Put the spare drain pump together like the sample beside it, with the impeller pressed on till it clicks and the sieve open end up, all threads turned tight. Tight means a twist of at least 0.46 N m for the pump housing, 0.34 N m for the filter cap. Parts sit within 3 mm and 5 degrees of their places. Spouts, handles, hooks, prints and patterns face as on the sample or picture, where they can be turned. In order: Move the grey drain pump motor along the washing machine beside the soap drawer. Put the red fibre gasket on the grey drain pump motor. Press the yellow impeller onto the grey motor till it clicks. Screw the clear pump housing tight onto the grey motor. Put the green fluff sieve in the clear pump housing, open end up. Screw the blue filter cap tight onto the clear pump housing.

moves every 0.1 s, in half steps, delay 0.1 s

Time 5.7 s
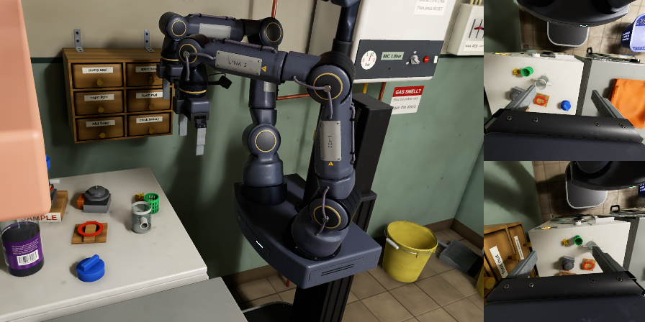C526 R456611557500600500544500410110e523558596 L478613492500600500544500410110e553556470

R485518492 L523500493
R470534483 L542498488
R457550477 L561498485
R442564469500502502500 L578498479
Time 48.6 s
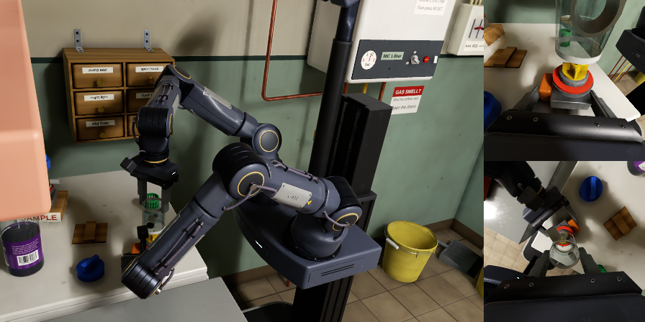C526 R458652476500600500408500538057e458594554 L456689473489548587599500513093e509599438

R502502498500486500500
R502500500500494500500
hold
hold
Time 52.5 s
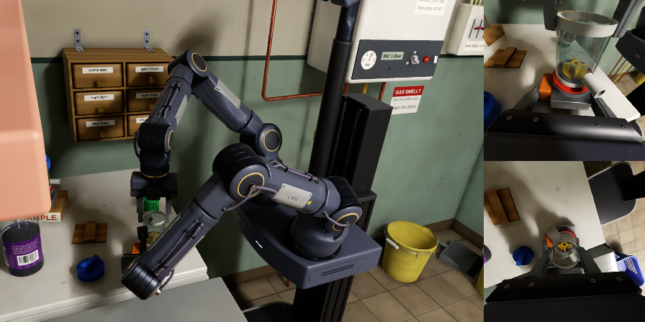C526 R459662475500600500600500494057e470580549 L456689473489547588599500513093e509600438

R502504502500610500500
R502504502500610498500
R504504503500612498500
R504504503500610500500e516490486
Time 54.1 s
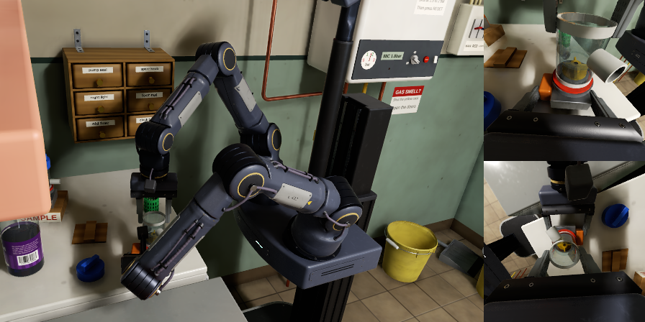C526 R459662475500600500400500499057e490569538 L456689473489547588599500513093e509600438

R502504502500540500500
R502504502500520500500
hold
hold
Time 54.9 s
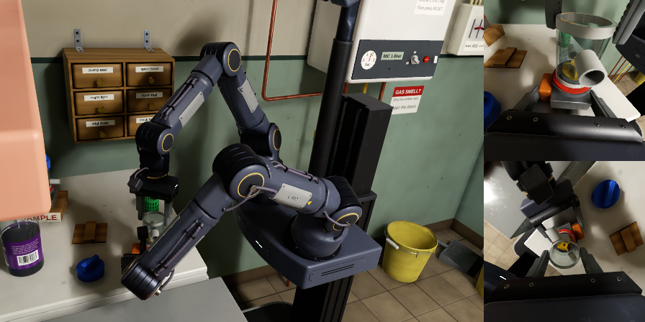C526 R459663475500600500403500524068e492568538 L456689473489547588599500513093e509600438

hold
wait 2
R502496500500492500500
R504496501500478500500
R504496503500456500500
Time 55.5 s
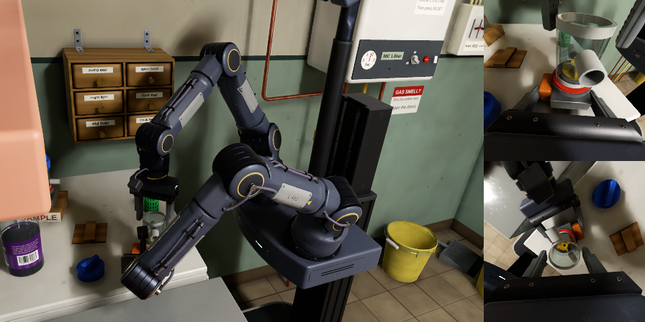C526 R459663475500600500402500522070e492569537 L456689473489547587599500513093e509600438

R504496503500434500500
R502496502500412500500
R502498502500396500500
R502500502500390500500
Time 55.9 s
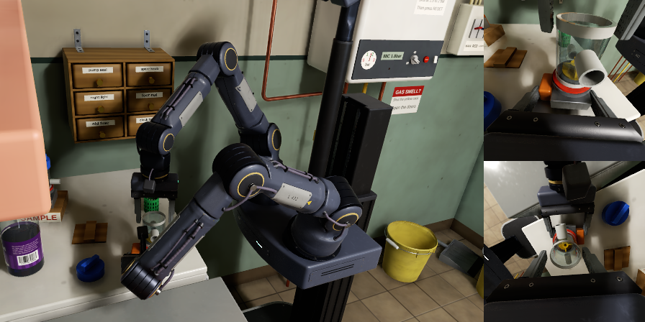C526 R459662475500600500405500469070e488570540 L456689473489547588599500513093e509600438

R502500502500388500500
R502498502500386500500
R502498502498388500500
R502498500500388500500
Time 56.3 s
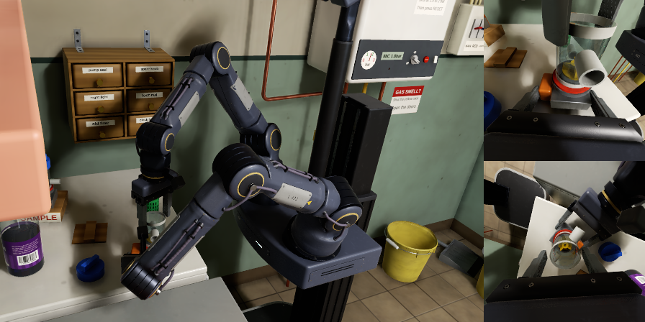C526 R459662475500600501447500415070e484571542 L456689473489547588599500513093e509600438

R500500500500390500500
R502500500500388500500e468520513
R502500502500388500500
R502498502500386500500
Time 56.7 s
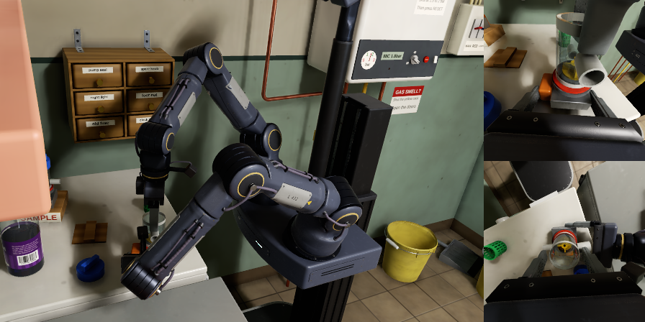C526 R459662475500600500534500406070e477575546 L456689473489547588599500513093e509600438

R502498502500388500500
R502498502500390500500
R502500502500388500500
R502500500500388500500e472526510
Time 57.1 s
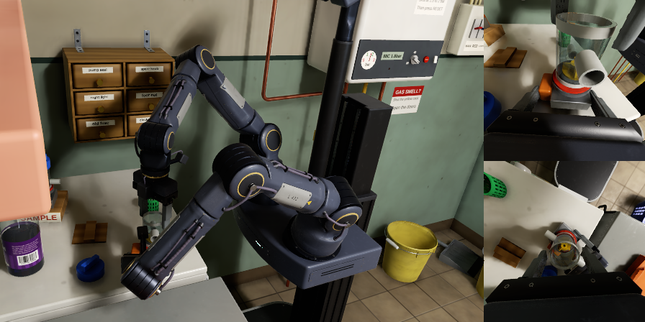C526 R459662475500600500587500451070e474577548 L456689473489547587599500513093e509600438

R502500500500388500500
R502498502500390500500
R502498502500386500500
R502500502500386500500
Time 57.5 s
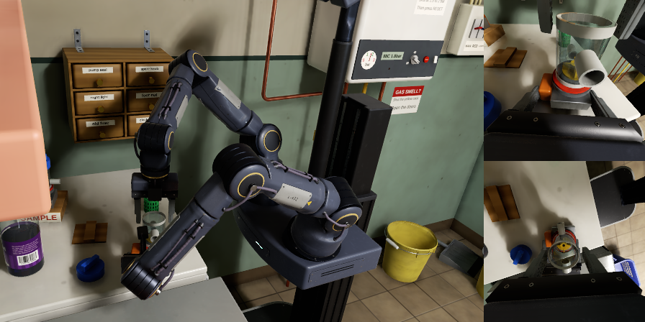C526 R459662475500600500596500528070e469581550 L456689473489547588599500513093e509600438

R502500500500386500500e473528506
R502498500500386500500
R502498500500386500500
R502498502500388500500
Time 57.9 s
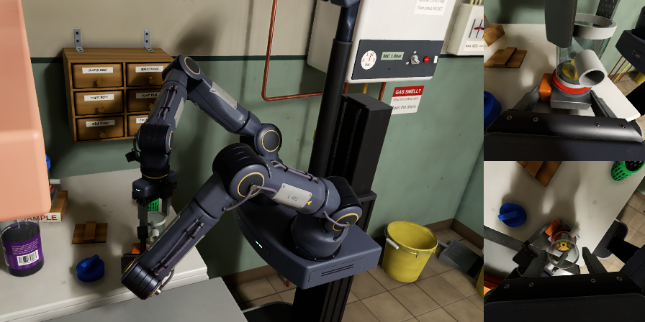C526 R459662475500600500545500589070e464586552 L456689473489547587599500513093e509600438

R502500502500388500500
R500500502500388500500e477530505
R502500502500388500500
R502498500498386500500
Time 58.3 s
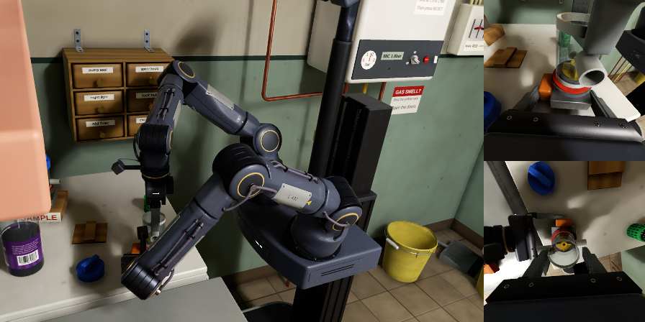C526 R459662475500600500458500591070e459593553 L456689473489547587599500513093e509600438

R504498501498388500500
R502498502500400500500e484528502
R502500502500414500500
R502500500500436500500
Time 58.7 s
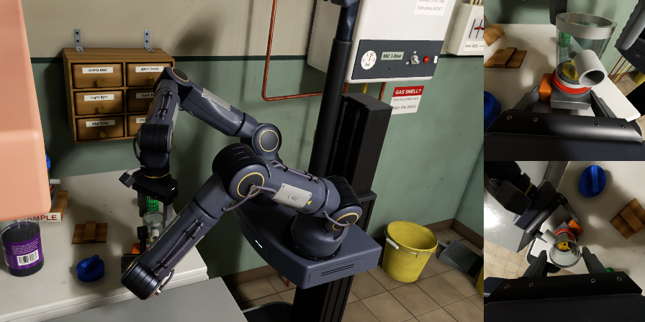C526 R459662476500600500407500538070e456598554 L456689473489547588599500513093e509600438

R502500502500460500500
R502498502500480500500
hold
hold
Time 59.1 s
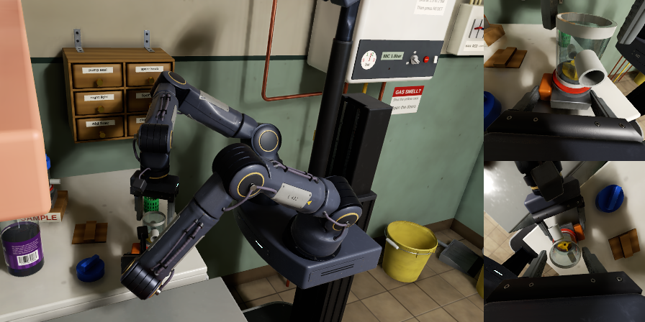C526 R459662476500600500401500513070e455598554 L456689473489547588599500513093e509600438

hold
R502498500500500500460
R502498500500500500460
R502500500500500500460
hold
R502498502500500500460
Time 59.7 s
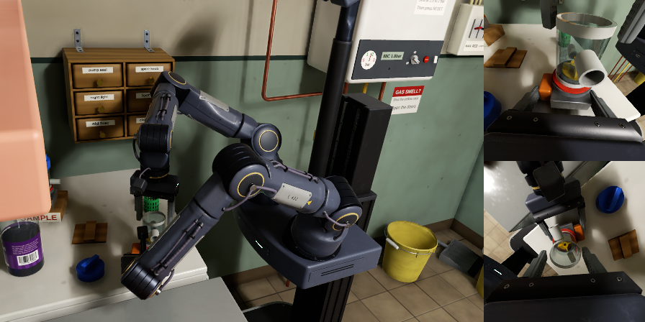C526 R459662475500600500401500512068e455598553 L456689473489547587599500513093e509600438

R504498501500500500460 L500500500
R504498501500500500490
R504498501500500500490
R504498503500506500490
R504498503500518500500
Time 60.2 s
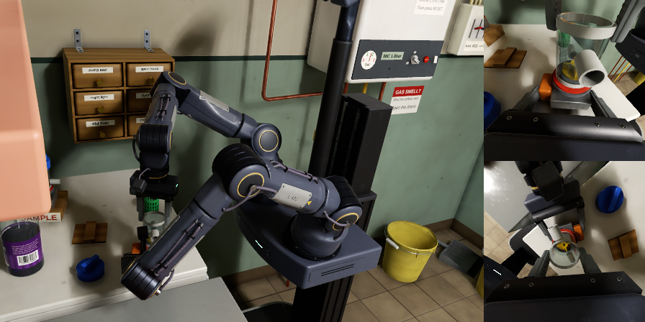C526 R459662475500600500401500513057e455599553 L456689473489547588599500512093e509600438

R504498501500538500500
R504498501500560500500e506492499
R504498501500582500500
R504498501500598500500
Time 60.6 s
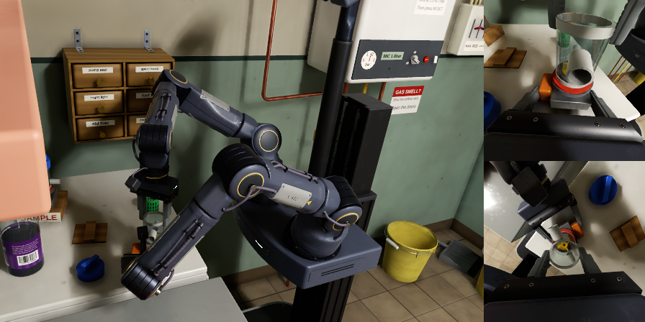C526 R459662475500600500410500544057e457596553 L456689473489547588599500512093e509600438

R504498501500610500500
R504498501500612500500e515478496
R504498501500610500500
R504498501500612500500
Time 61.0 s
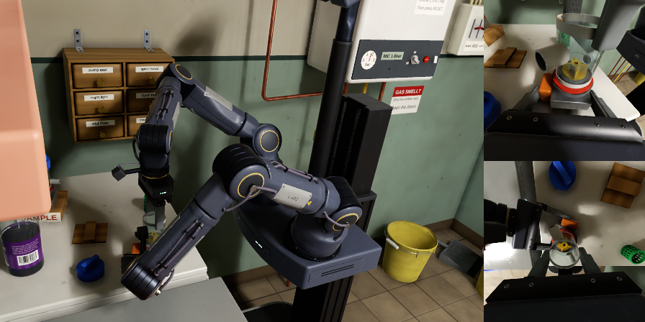C526 R459662475501600500457500590057e459592553 L456689473489547588599500512093e509600438

R504498501500614500500e517478492
R504498501500612500500
R502498500500610500500
R502498500500612500500
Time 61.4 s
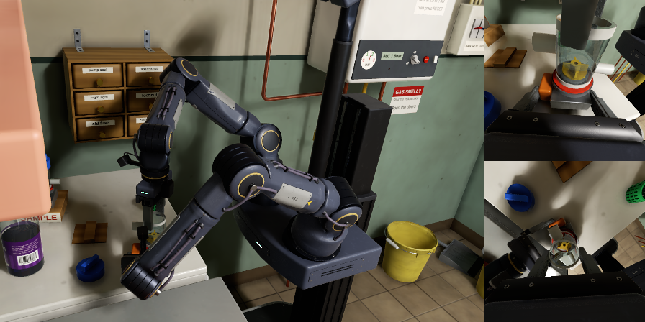C526 R459662475500600500534500594057e463587552 L456689473489547588599500512093e509600438

R502498500502610500500
R502498500502612500500e518484489
R502498500500610500500
R502498500500610500500
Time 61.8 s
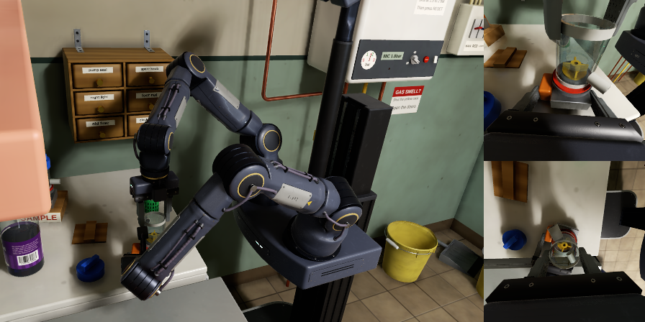C526 R459663475500600499592500540057e468582550 L456689473489547588599500512093e509600437

R502498502500610500500
R502498502500612500500
R502498502500612500500
R502498502500612500500e518488487
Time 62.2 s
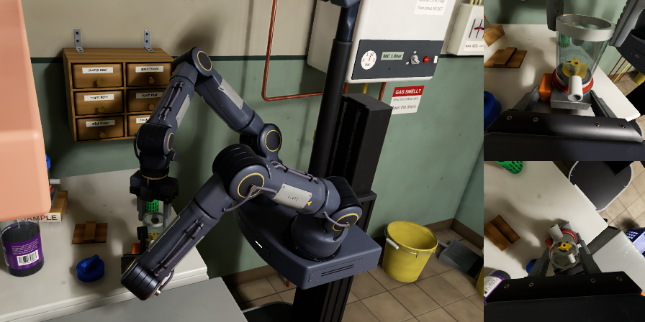C526 R459663475500600500589500454057e474577547 L456689473489547588599500512093e509600438

R502498502500612500500
R502498502500612500500
R502498502500610500500
R501498504500612500500
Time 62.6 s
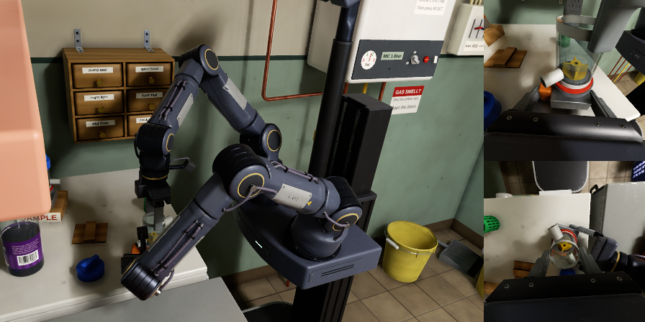C526 R458663475499600500539500408057e477575546 L456689473489547588599500512093e509600438

R501498504500612500500
R503498505500610500500
R503498505500610500500e518492487
R504498503500612500500
